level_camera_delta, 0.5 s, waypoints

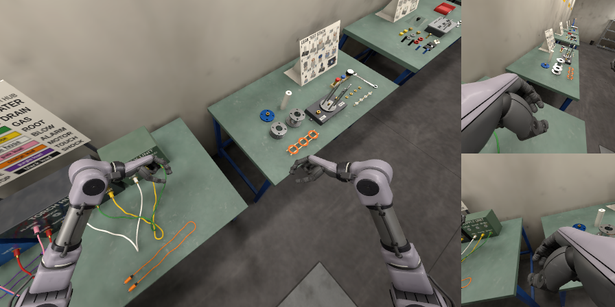R 243 595 198, -63 72 -28, -27 14 95, 23, tips 15 28 124, 22 66 125, 5 66 125, -11 40 66, -27 38 59. L -241 595 198, 63 72 -29, -27 -14 -95, 22, tips 15 -28 124, 22 -66 126, 5 -66 125, -11 -40 66, -27 -38 59. Base. Head 0 64. Camera 873, 0 90 44, 100 0 0

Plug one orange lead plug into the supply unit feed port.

R499500500500500500501t500499500i501500500m500500500r500500500l500500500 L498500500500500500500t500500500i500500500r500500500l500500500 B491565571 E500500
